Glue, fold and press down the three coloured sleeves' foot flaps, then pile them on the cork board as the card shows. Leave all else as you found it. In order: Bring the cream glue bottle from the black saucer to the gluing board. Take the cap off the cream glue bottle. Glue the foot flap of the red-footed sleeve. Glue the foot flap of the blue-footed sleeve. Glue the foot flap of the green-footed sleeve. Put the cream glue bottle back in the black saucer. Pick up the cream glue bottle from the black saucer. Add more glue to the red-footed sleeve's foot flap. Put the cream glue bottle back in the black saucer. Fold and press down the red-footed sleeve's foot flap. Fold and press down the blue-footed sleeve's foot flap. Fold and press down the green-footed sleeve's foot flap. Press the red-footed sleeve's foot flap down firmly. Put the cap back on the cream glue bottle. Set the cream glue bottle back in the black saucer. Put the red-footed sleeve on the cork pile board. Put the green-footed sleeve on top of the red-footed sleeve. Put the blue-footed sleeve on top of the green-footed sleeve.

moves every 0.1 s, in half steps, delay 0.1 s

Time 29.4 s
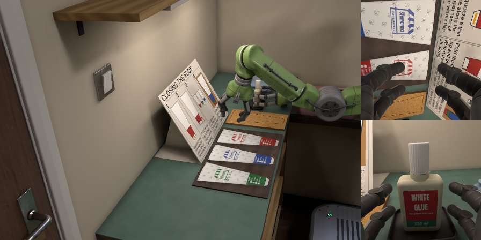C528 R581686654410508542542500591078t518453646i518547646m482547647r482453646e712671608 L539661563480595524408474529044t518530647i518470647m482470647r482530647e616641531

R515496493
R532494488500502500500t500504500i500497500m500497500r500503500
R548488483501506498500t500509500i500491500m500491500r500509500
R553482481499512497500t500513500i500488500m500488500r500512500
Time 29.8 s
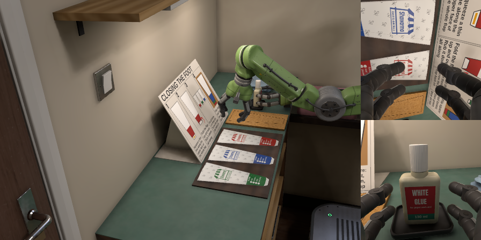C528 R587685652410509544544500590071t518457646i518544646m482545647r482456646e718669607 L539661563480595524408474529044t518530647i518470647m482470647r482530647e616641531

R542478494492528493500t500506500i500493500m500493500r500507500
R528474506488542489500t500505499i500492499m500492499r500508499
R521476512485552485500t500502500i500497500m500497500r500503500
R521472516484558484500t500503500i500495500m500495500r500505500
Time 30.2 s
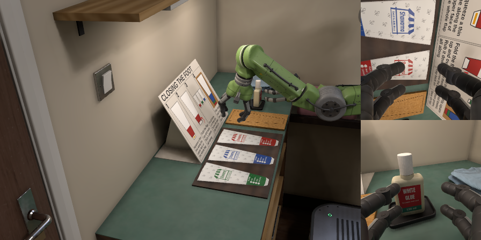C528 R595680653427519566567502574053t518466646i518534646m482535646r482466646e718668617 L539661563480595524408474529044t518530647i518470647m482470647r482530647e616641531

R522470514484560484500t500510499i500486498m500486498r500514498
R518476510485552485500t500502500i500496500m500496500r500504500
R513484505488538489500t500498501i500503501m500502501r500497501
R507490504494520494500
